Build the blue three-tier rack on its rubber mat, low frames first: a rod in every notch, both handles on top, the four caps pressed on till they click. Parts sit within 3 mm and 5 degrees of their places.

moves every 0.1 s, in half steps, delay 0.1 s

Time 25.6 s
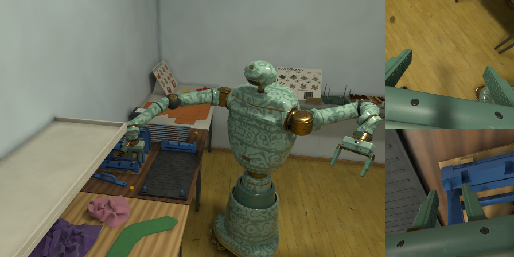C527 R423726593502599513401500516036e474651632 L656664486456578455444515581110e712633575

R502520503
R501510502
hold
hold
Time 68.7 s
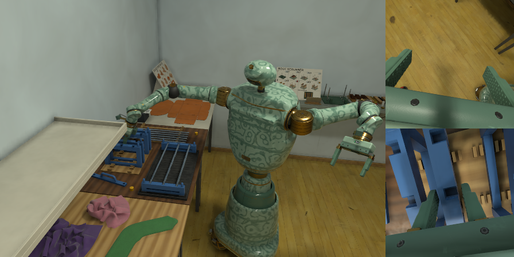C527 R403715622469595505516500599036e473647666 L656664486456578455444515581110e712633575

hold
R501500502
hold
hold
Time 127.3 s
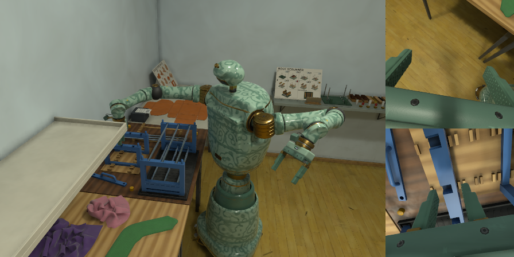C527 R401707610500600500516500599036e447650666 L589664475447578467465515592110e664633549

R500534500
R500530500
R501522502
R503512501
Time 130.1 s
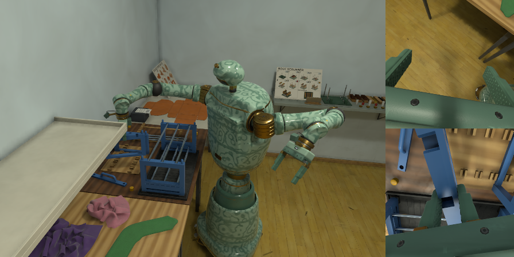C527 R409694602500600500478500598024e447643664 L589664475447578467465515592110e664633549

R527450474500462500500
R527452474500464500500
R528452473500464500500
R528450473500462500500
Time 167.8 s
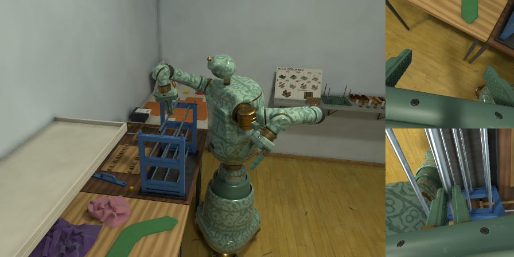C527 R474656599520598497404521517010e462619671 L557664498442578478484515597110e645633556

hold
R500500500
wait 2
R501500502
R501504502
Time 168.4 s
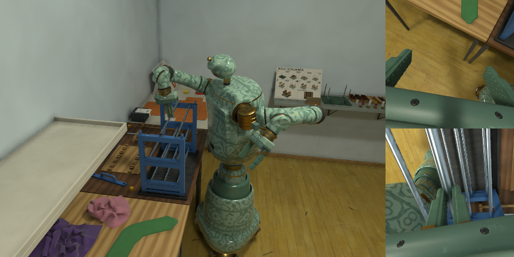C527 R474658598521598496403521516010e462621670 L557664498442578478484515597110e645633556

R500508500
R500512500
R500516500
R500516500498500501500
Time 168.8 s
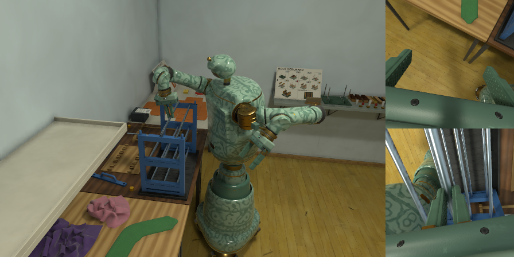C527 R474660598521598497403521516010e462622670 L557664498442578478484515597110e645633556

R500514500
R501508502
R501504502
hold
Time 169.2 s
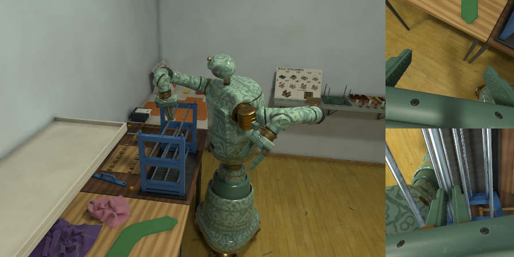C527 R474663598520598496403521516010e461624671 L557664498442578478484515597110e645633556

R500500500
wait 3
R500500500500500500510
R500500500500500500509
hold
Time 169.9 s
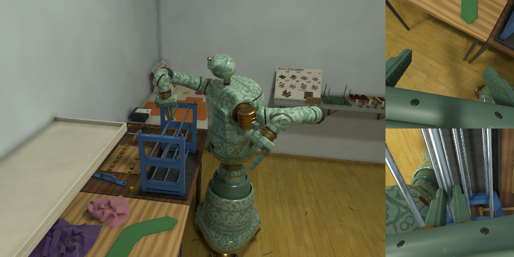C527 R474663598520598496403521516020e461624671 L557664498442578478484515597110e645633556

hold
R501492502
R497482504
R490470508500504500500
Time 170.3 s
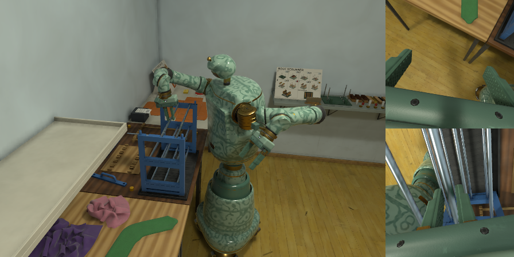C527 R474662598520598496403521516019e461623671 L557664498442578478484515597110e645633556

R480462518503510501500
R470462533504516503500
R459470550505524502500
R450482562506530503500
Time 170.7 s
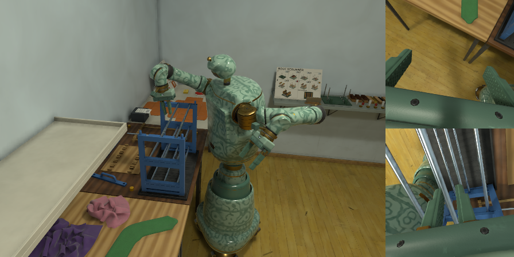C527 R469655603519598496405519525019e462619674 L557664498442578478484515597110e645633556

R447498569506534503500
R447510573508536502500
R449518576509538504500
R453522576507538505500
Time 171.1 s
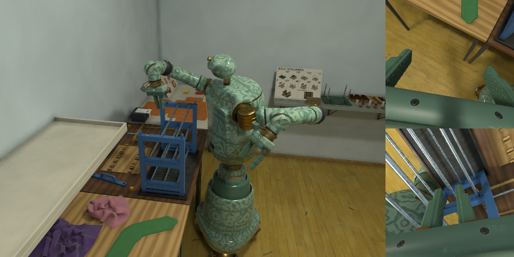C527 R457655618516599496414516549019e460618687 L557664498442578478484515597110e645633556

R456526577507536505500
R459530578506536503500
R461532579506538503500
R467534577507538505500
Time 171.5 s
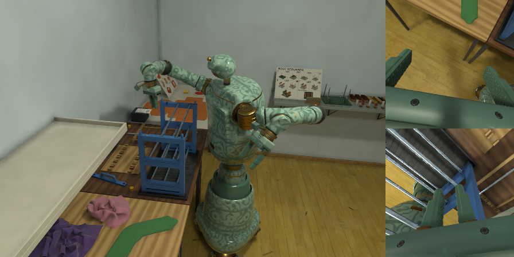C527 R447662636512599497434510574019e459623706 L557664498442578478484515597110e645633556

R472538577507536505500e505532566
R476546577505534504500
R481556577505534504500
R488568573505534504500
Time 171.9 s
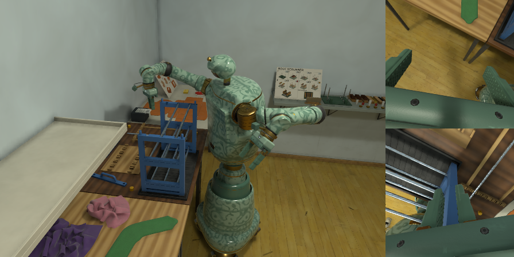C527 R441673653508600498455505589019e460630721 L557664498442578478484515597110e645633556

R492578568504530503500
R495586565502528503500
R498590563502528503500
R501590564502528503500
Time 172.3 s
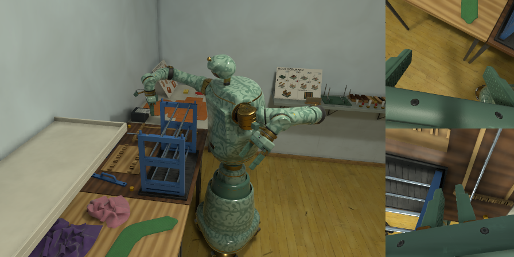C527 R440688665506600498474503596019e463638732 L557664498442578478484515597110e645633556

R501590564502526503500
R502590561502526503500
R504590562502526503500
R504592562502526503500
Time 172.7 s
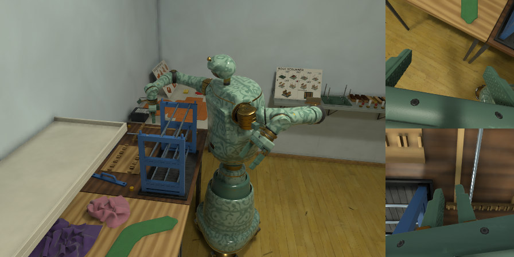C527 R440708679503600499494501600019e470648743 L557664498442578478484515597110e645633556

R506592561502526503500
R506586552502522503500
R504576541500518504500
R502566529499512503500
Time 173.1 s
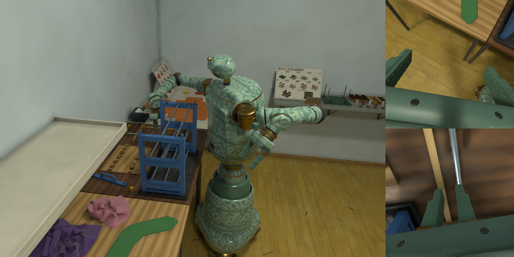C527 R441728691501600500511500599019e477655750 L557664499442578478484515597110e645633556

R503554517501506502500
R502544508501504502500e498508497
R501534502e494504494
R500524500
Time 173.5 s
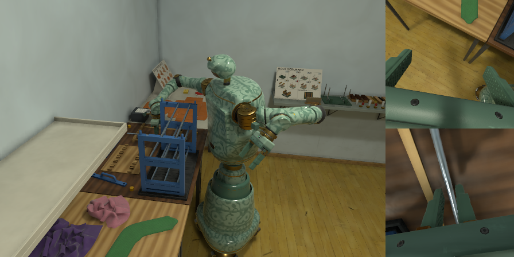C527 R441739694500600500516500599019e478659751 L557664498442578478484515597110e645633556

R500518500
R500510500
hold
hold
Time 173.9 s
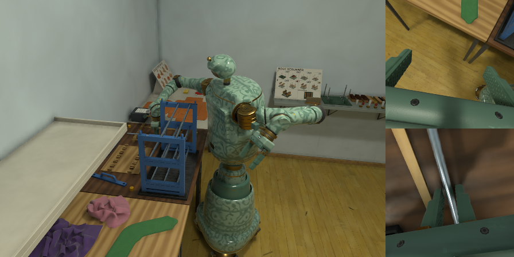C527 R441742694499600500516500599019e478659750 L557664499442578478484515597110e645633556

R500500500500500500481
hold
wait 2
R502498499
R501488497499498498500
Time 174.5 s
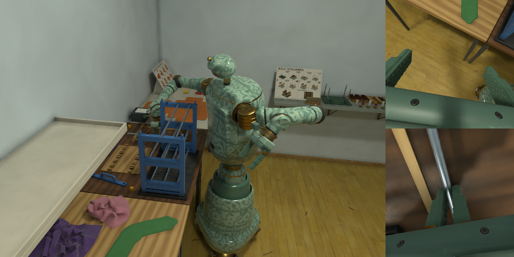C527 R441742694499600500516500599010e478660750 L557664498442578478484515597110e645633556

R499474494499496498500
R497454486500494500500
R495436478500490500500
R491420466501486497500
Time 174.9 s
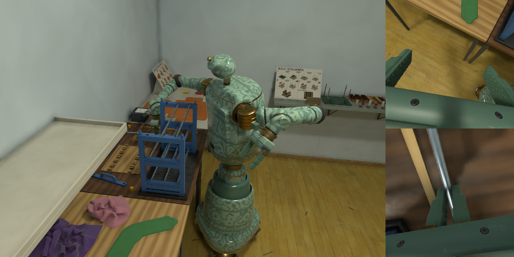C527 R441737693500600500514501599010e477658750 L557664499442578478484516597110e645633556

R488410458501482497500
R488404454501480497500
R489404451498478497500
R489404451498478497500
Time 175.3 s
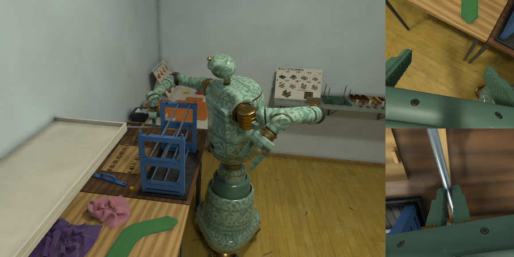C527 R438718684501600500501500600010e473653747 L557664498442578478484516597110e645633556

R490404453498478497500
R492404452500478496500e472450458
R493404451501480497500
R493404451499480498500
